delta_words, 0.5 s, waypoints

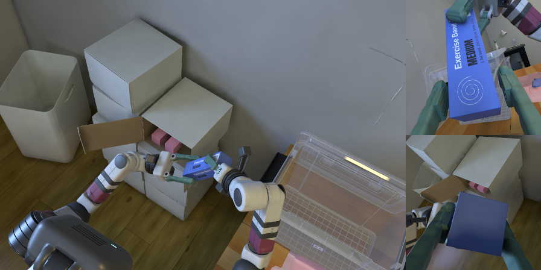R 110 919 571, -28 58 76, 80 59 -15, 44. L 49 1002 600, 91 -31 -29, -27 11 -96, 61. Camera 1911, 6 80 59, 100 -7 0

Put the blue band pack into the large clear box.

R right 108 up 82 near 23 tipnear 5 cw 7 tipright 10 close 5 L left 86 down 35 away 64 tipnear 9 ccw 10 tipleft 10
